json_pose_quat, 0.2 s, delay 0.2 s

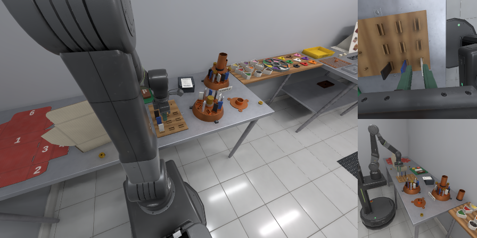R 346 -163 121, 0 -1 -100, -99 14 0, 22. Base. Head -26 49. Camera -100 -34 636, 59 -28 -76, -43 -90 0
{"arm": {"position": [0.346, -0.163, 0.121], "rotation": [0.002, 0.655, -0.756, 0.004], "gripper": 0.022}, "base": [0.000, 0.000, 0.000], "head": [-0.450, 0.863]}

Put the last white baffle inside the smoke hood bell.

{"arm": {"position": [0.337, -0.135, 0.116], "rotation": [0.001, 0.669, -0.744, 0.002]}}
